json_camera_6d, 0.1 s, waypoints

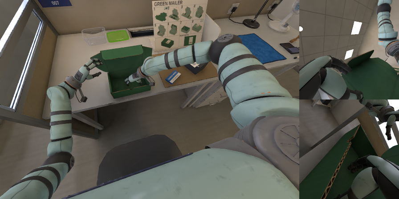R -100 -102 648, -9 25 96, -99 9 -12, 70, tips 13 -2 105, 18 80 105, 4 81 105. L -254 -156 507, 52 -45 73, -41 61 67, 51, tips 13 -12 105, 18 -73 106, 3 -78 105. Base. Head -16 53. Camera 551, 5 -45 -89
{"right": {"position": [-0.100, -0.102, 0.648], "rotation": [0.116, 0.965, -0.235, -0.989, 0.090, -0.119], "gripper": 0.070, "thumb": [0.013, -0.002, 0.105], "index": [0.018, 0.080, 0.105], "middle": [0.004, 0.081, 0.105]}, "left": {"position": [-0.254, -0.156, 0.507], "rotation": [0.746, 0.652, -0.134, -0.413, 0.612, 0.675], "gripper": 0.051, "thumb": [0.013, -0.012, 0.105], "index": [0.018, -0.073, 0.106], "middle": [0.003, -0.078, 0.105]}, "base": [0.000, 0.000, 0.000], "head": [-0.284, 0.932]}

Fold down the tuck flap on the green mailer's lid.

{"right": {"position": [-0.098, -0.096, 0.657], "rotation": [0.114, 0.962, -0.248, -0.989, 0.085, -0.125], "gripper": 0.069, "thumb": [0.025, 0.000, 0.105], "index": [0.018, 0.081, 0.104], "middle": [0.004, 0.080, 0.105]}, "left": {"position": [-0.284, -0.147, 0.501], "rotation": [0.797, 0.499, -0.342, -0.260, 0.793, 0.551], "gripper": 0.050, "thumb": [0.013, -0.012, 0.105], "index": [0.018, -0.073, 0.106], "middle": [0.003, -0.078, 0.106]}, "base": [0.000, 0.000, -0.001], "head": [-0.278, 0.922]}
